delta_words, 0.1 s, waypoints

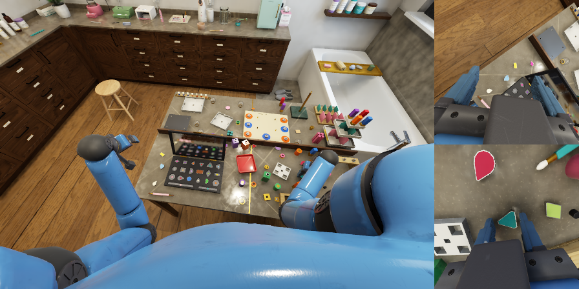R 486 842 321, 0 100 0, 91 0 -42, 45. L -383 558 342, -21 83 52, 81 -15 56, 94. Base. Camera 864, 0 84 54, 100 0 0

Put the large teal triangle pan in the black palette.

R down 4 tipaway 0 close 17 L up 1 B500500500
